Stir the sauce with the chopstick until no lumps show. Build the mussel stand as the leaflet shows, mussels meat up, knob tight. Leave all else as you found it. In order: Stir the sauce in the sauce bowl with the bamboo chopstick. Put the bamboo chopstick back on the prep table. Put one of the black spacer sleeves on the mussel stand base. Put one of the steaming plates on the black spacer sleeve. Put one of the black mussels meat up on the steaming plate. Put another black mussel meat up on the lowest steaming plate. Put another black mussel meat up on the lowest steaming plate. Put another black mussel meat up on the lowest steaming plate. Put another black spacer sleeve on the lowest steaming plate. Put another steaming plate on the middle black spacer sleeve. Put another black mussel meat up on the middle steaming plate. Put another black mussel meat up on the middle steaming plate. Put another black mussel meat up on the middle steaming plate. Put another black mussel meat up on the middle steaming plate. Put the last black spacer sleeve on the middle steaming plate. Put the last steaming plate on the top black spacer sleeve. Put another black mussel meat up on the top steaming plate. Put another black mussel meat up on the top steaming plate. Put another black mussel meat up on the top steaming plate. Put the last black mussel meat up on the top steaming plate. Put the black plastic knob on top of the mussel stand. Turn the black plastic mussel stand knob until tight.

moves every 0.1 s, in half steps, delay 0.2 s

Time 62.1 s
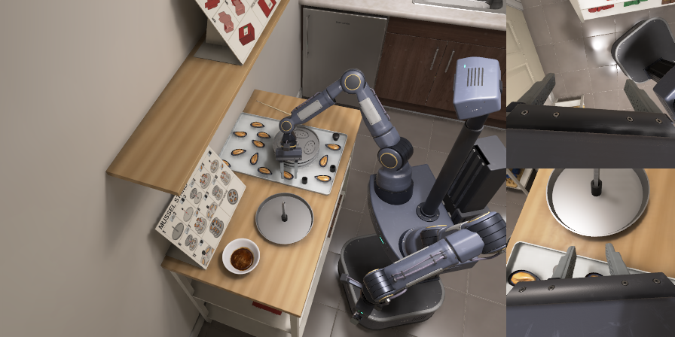C554 R503857500497576436400500505046e572771548 L554835349493600505557500582110e627747368

R523480606
R524482608
R524482608500500500503
R523486601
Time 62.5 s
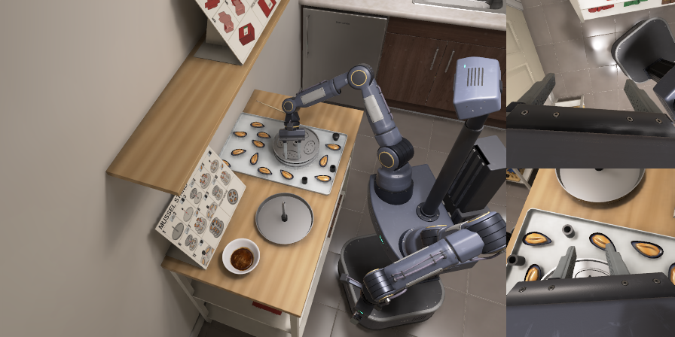C554 R507853520497576436400500505046e577771551 L554835349493600505557500582110e627747368

R521492589
R514502561
R509508536
R506506514
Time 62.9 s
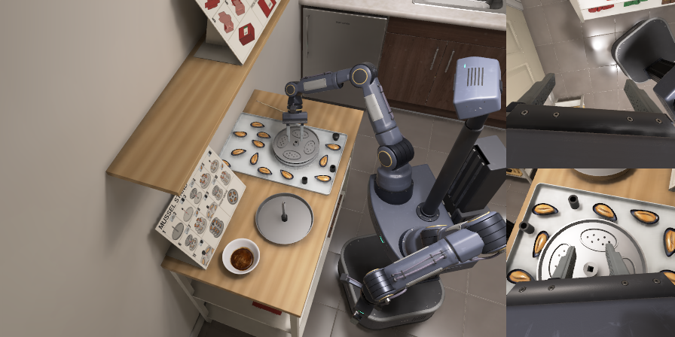C554 R512851542497576435400500505049e581774555 L554835349493600505557500582110e627747368

hold
hold
hold
R501498498
